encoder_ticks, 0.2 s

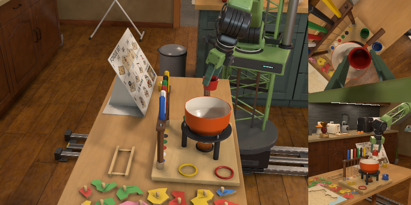R joints -6 41 76 -17 69 115, 958 27 273, -6 -29 -96, -98 20 0, 56. Torso joints 561. Base. Camera 2196 350 885, -80 -35 -49, -40 92 0
1979,2514,2913,1849,2839,3354,56,561,0,0,2048

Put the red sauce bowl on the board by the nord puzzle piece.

1950,2561,2797,1859,2910,3360,46,561,0,0,2048
